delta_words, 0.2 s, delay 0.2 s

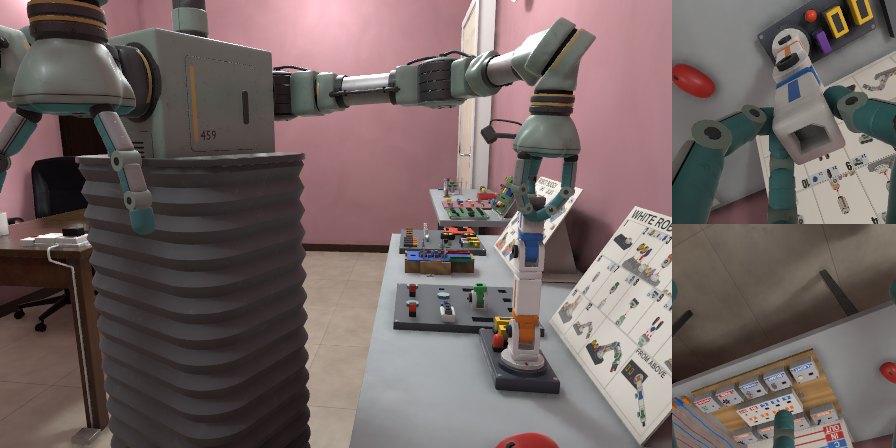R -232 64 427, 0 100 0, 90 0 44, 142, tips 0 -82 147, 71 41 147, -71 41 147. L 310 120 711, -6 100 6, 16 -5 99, 18, tips 0 37 146, 5 -5 145, -5 -5 145. Base. Camera 413, 0 18 98, 100 2 0

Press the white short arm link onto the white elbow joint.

R left 1 tipaway 0 L up 1 tipaway 0 close 4t500515500i503500498m495499499 B500500500
